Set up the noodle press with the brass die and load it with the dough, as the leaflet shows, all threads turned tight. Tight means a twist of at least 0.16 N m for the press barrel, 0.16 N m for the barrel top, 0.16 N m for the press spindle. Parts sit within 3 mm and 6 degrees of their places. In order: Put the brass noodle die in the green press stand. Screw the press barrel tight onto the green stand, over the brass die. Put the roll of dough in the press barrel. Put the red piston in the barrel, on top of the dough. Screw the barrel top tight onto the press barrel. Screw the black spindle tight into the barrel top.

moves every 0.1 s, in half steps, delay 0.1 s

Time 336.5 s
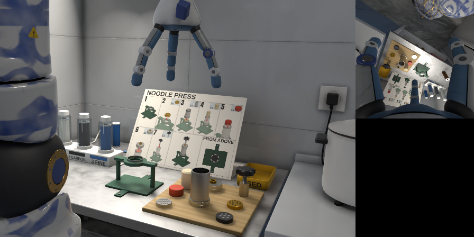C511 R498510412500600501408500539142t500418647i571541647m429541647e458447340

hold
B503501500
B511503500
B522506500
B531509500
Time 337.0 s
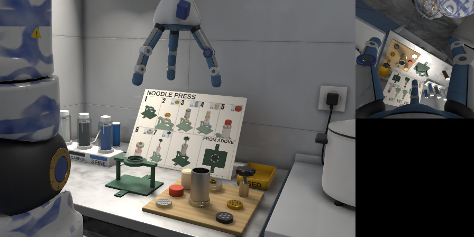C511 R498510414500600501408500539142t500418647i571541647m429541647e459447342

B536510500
B538511500
B537510501
B533509501
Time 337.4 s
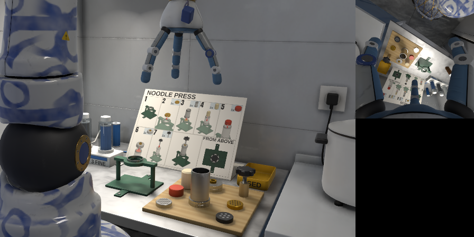C511 R500510431500600501408500539142t500418647i571541647m429541647e461447357

B524507500
B513504500
hold
hold
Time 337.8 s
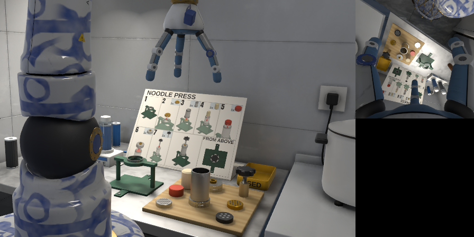C511 R501510440500600500408500539142t500418647i571541647m429541647e462447369

hold
hold
R510514506t500502500i498499500m502499500
R523532513500498500500t500508500i493496500m507496500
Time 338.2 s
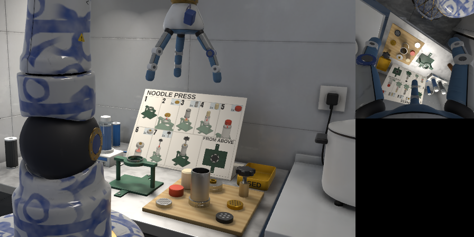C511 R502511440500600501408500539142t500419647i570541647m430541647e462447369

R537556523499496502500t500512500i490494500m510494500
R551576531500496500500t500511500i491495500m509495500
R560590536501496498500t500508500i491495500m509495500
R566596537501494498500t500506500i491495500m509495500
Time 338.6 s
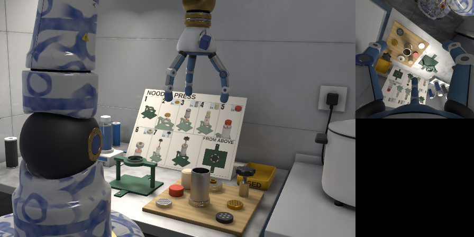C511 R512527447500600500407500536120t500432647i559534647m441534647e466448382

R566598537501494498500t500505500i491495500m509495500
R567600540501496498500t500505500i491495500m509495500
R567600540501496498500t500507500i491495500m509495500
R567598540501494498500t500507500i491494500m509494500
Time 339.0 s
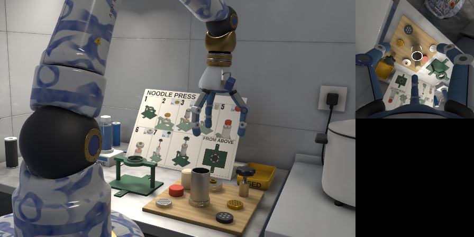C511 R525546454499600499406500533102t500438647i550529647m450529647e472453397

R564594538t500508500i490494500m510494500
R559590533503496499500t500508500i490494500m510494500
R547578526503494499500t500508500i490494500m510494500
R533564519502494497500t500508500i494497500m506497500
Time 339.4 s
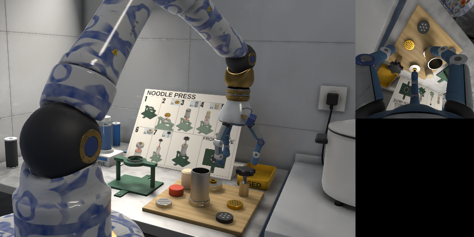C511 R538566462499600499404499530078t500447647i538522647m462522647e484465413

R518546512t500509500i495497500m505497500
R506528506501498498500t500512500i496498500m504498500
R502514501t500503499i495497499m505497499
Rt500513497i482489494m519489494e495502504
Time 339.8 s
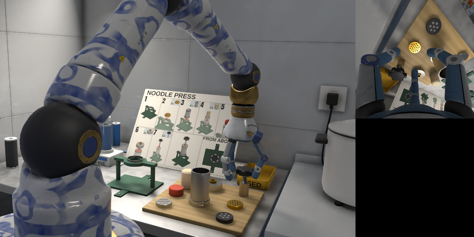C511 R541575464500600499404500527060t500459647i532518647m468518647e489471418

Rt500504500i499500500m501500500
Rt500509499i493496498m507496498
Rt500499501i508505502m491505502
hold
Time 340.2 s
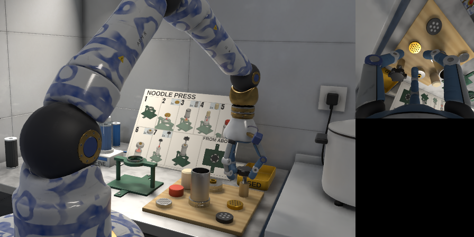C511 R541575464500600500404500527043t500467646i524514645m476514645e488471419

hold
hold
R500514504
R498534508
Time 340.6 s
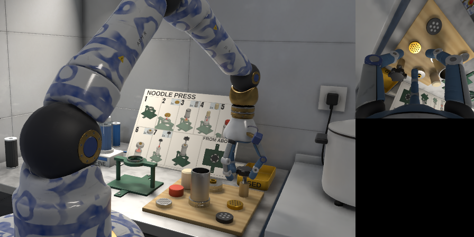C511 R541576464500600500404500527054t500465646i530517646m469517646e489472419

R497556510
R498570508
R500568504
R500558500t500502500i498499500m502499500
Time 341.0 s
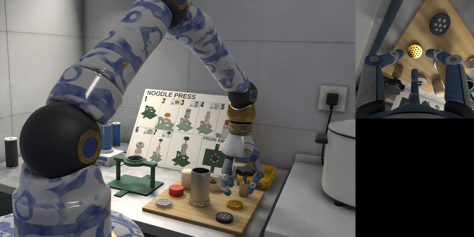C511 R541588466500600499404500527054t500465646i530517646m469518646e491476423

R499540497t500508500i493496500m507496500
R500526500t500511500i490494500m510494500
R500512500t500511500i491495500m510494500
Rt500503499i496498499m504498499
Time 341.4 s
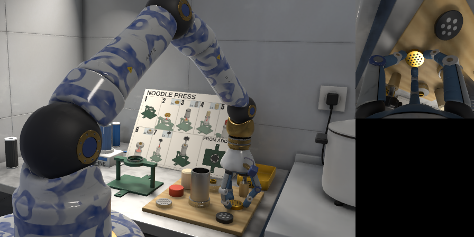C511 R541596466500600500404500527038t500473647i524514647m476513647e494481426

Rt500504498i493496497m506497497
Rt500507496i490493495m510495495
hold
Ri491494496m509495496
hold
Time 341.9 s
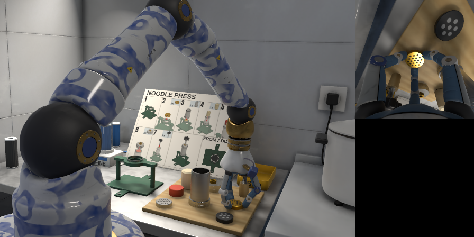C511 R541596466500600500404500527037t500473646i523513646m477513646e494481426

hold
R500482500
R500460500502498501500e486480492
R499432502502492501500e480468482
R496410503500488500500
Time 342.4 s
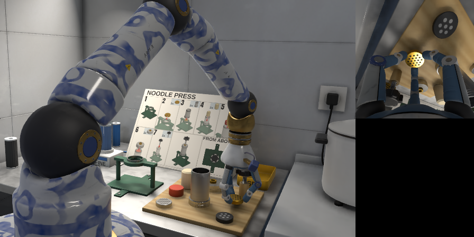C511 R541588466500600500403500525037t500473646i523513646m477513646e491477424

R481394510500484500500
R460394521500482500500
R430418539498480499500
R404450552497480501500
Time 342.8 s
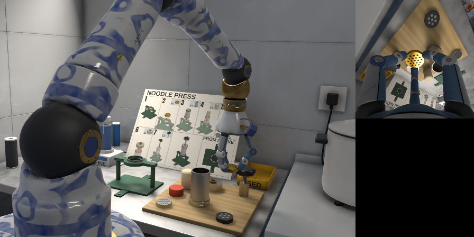C511 R535569469501600501401500514037t500473646i523513646m477513646e486469418

R392476559499480502500
R389488559500478500500
R386492560500478500500e450500516
R386492560499480502500e453504519
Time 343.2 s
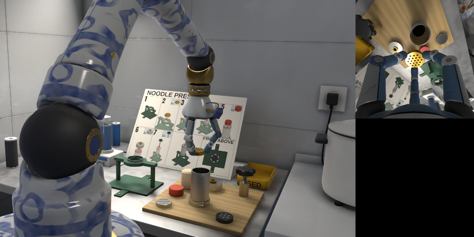C511 R511564482501600500400501498037t500473646i523513646m477513646e476466418

R386494560501480503500e459508520
R389494559502480501500
R393492557500480500500
R399494553500480500500
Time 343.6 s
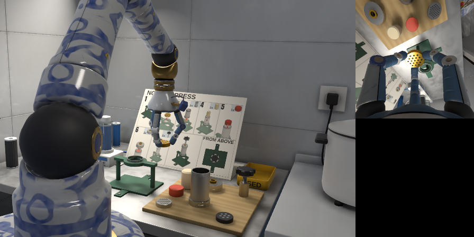C511 R484562496501600500402501481037t500473646i523513646m477513646e464468424

R415502546501480503500
R435508535502480501500t500507498m508496497
R461516520502484501500
R484520507502488501500
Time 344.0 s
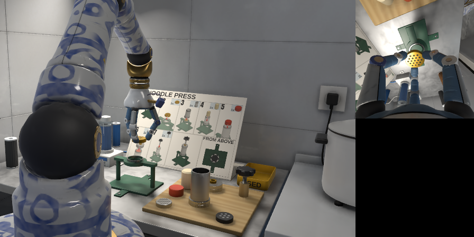C511 R470563503501600500405500468037t500473646i523513646m477513646e460472427

R497514501
hold
hold
hold
hold
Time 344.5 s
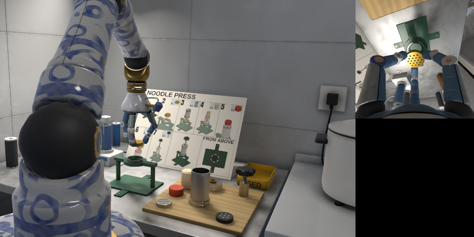C511 R469566504500600501406500465037t500473646i523513646m477513646e460473429

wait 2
R498514499
R497530496
R497540496
R497540496
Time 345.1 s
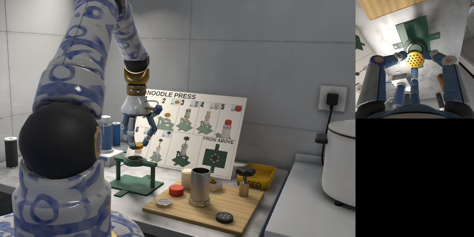C511 R468569503500600500406500465037t500473646i523513646m477513646e460474429

R498530499
R500520500498500499500t500505498i493495497m506497498
R500510500t500502499i498498499m502499499e493508505
Rt500499500i501500500m499500500e493502501
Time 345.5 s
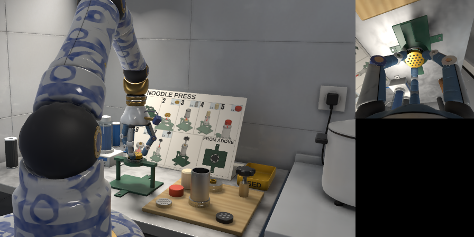C511 R468576503500600500406500465037t500473646i524513646m477513646e459477432

Rt500499500i501501500m499501500
Rt500498500i501501500m498501500
R500500500t500496500i503502500m497502500
Rt500495500i504503500m496503500
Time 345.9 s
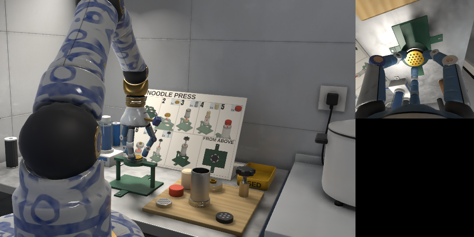C511 R468576503500600500406500465040t500472646i525514646m476513646e459477432

hold
Rm497502500
Rm498501501
hold
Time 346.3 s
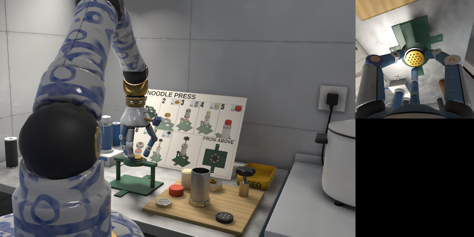C511 R468576503500600500406500465051t500467646i529516646m471517646e459477432

hold
R504480497t500494500i505503500m495503500
R508460493
R532450476500498500500
R559452460499496502500
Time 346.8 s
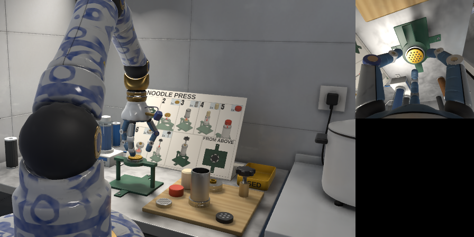C511 R471570501501600500407501464061t500461646i533519646m467519647e460473428

R582464443499494502500
R598476431
R605482428500496500500e533468457
R607484427500496500500
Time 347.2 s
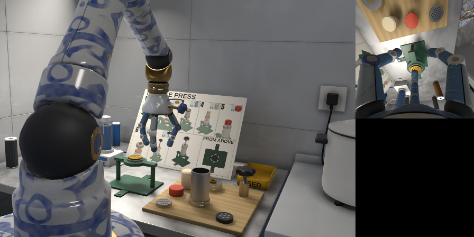C511 R488564489500600500408500461062t500461646i534519646m466520647e467466421

R602484429498496499500
R595486432498496499500
R581494442500496500500
R563504457500496500500
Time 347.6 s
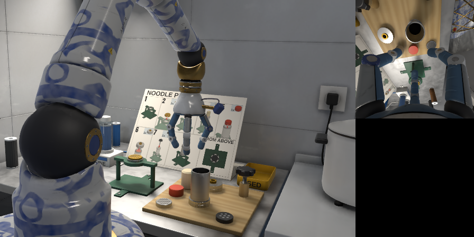C511 R512561473500600501409500458062t500461646i534519646m466520647e476461411

R537514475498496499500
R515520490
R504514497
hold
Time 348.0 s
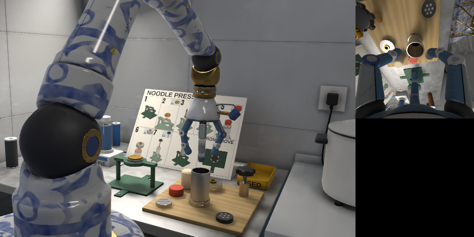C511 R517564470500600500410500456062t500461646i534519646m466520647e478461411

hold
hold
hold
R499520497
R499540497
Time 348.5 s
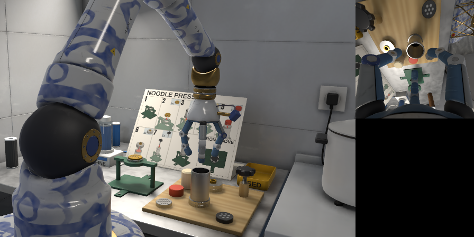C511 R517566470500600500410500456062t500461646i534519646m466520647e479462411

R501556498
R501562498t500502500i498499500m502499500
R501552498t500508500i493496500m507496500e505518524
R501534498500498500500t500511500i490494500m510494500
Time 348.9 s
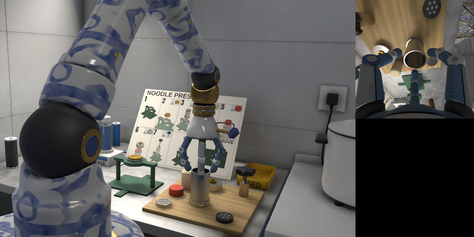C511 R517577469500600500410500457060t500462646i533519646m467519647e481465415

R499514497t500511500i490495500m510494500
Rt500501500i497499499m503499499
R500500500t500505497i491495496m509495496
Rt500511495i484490493m517491492
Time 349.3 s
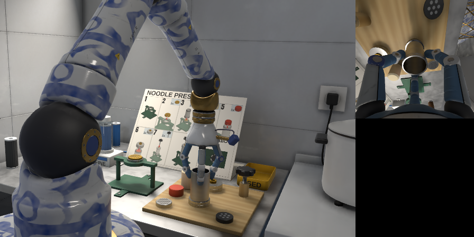C511 R517580469500600500410500456048t500468647i528516647m472516647e481466417

Rt500513495i482489492m518490492
hold
hold
Ri483491493
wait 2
R500496500
hold
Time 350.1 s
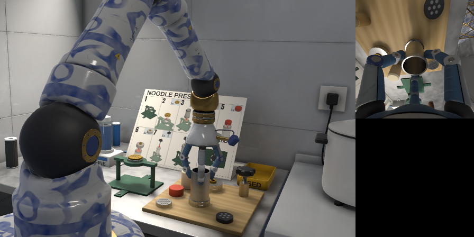C511 R517580469500600500410500456045t500469646i527515646m473515646e481467417

R500498500
hold
R500496500
R500482500
R496464503
R482452513500492500500
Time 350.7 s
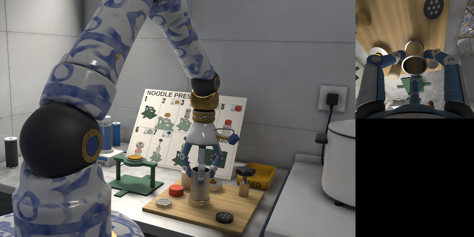C511 R517577469500600500410500456045t500469646i527515646m473515646e480465416

R463444525500486500500
R440444542500480500500
R421448555500478500500
R410452562499476502500
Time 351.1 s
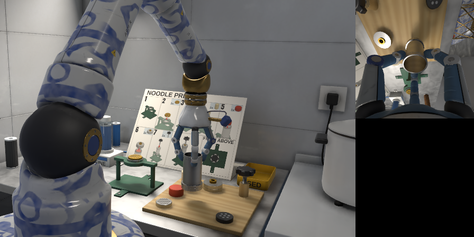C511 R507566476500600500416500446045t500470645i528514646m473514646e474462414

R408450566499476502500
R409450564500476500500i481493493m518492493
R409450564500476500500e465510522
R411452560502476501500e467516525
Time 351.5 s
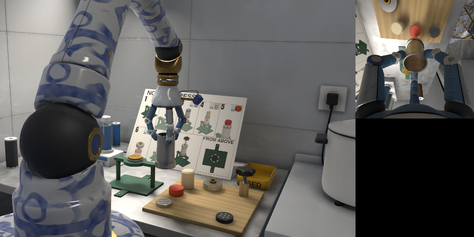C511 R490557488501600500426500433045t500470645i528514646m473514646e470463416

R418456557502476501500e474518527
R431468549499476502500
R447482537499478502500m519493493
R469502522502482501500
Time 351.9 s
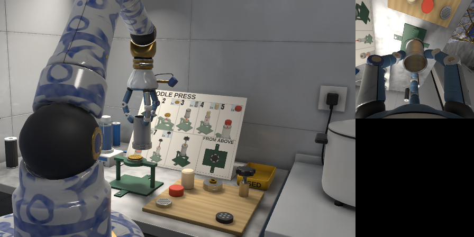C511 R472548500500600499439500421045t500470645i527514646m473514646e463467422

R489514508502486501500
R497512501
hold
hold
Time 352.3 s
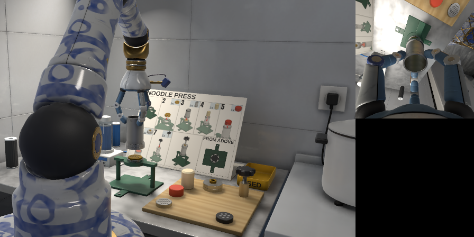C511 R468550503500600500447500415045t500470645i527515646m473515646e463469424

hold
R500498500500498500500
hold
Ri480493492m519493493
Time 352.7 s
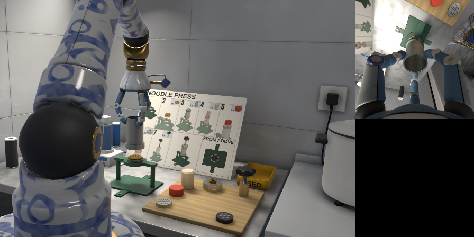C511 R468550503500600500448500415045t500470645i527515646m473515646e463469424

hold
hold
R503512499500490500500
R504528500500480500500
R503534499500478500500
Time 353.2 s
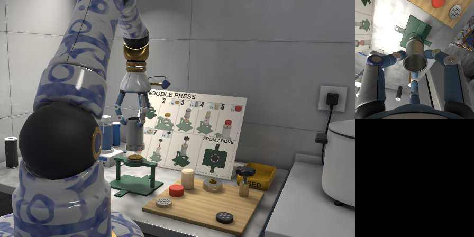C511 R468552503500600500453500412045t500471645i527515646m473515646e463469424

R500530500500482500500
R500522500500490500500
R500516500500500500500
R501508498500530500500
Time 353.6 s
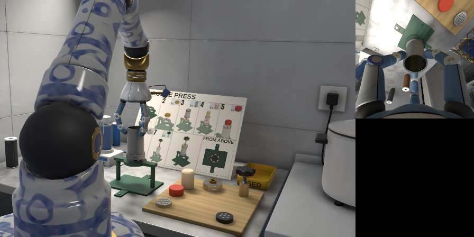C511 R468558503500600500462500407045t500471645i527515646m473515646e464471426

R501502498501564498500
R500502500501592498500i479494492m520493493
R500502500501610498500e471502502
R500502500500618500500
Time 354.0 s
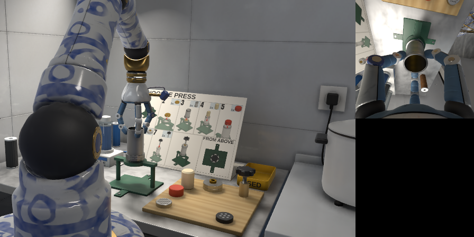C511 R468558503500600500415500448045t500471645i528515646m473516646e460471426

R498502499500618500500
R499502502501618498500
R499502502501618498500
R499502502500618500500e469508506
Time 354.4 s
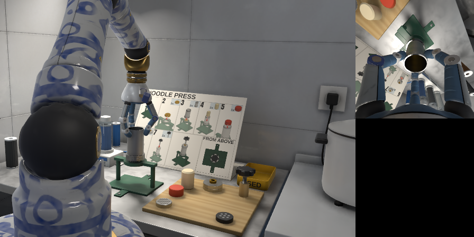C511 R468559503500600500405500532045t500471645i528515646m474516646e456471427

R499502502500618500500
R498500503498620499500
R498500503500620500500t500510497i478495492m518492493
R500500504501618498500
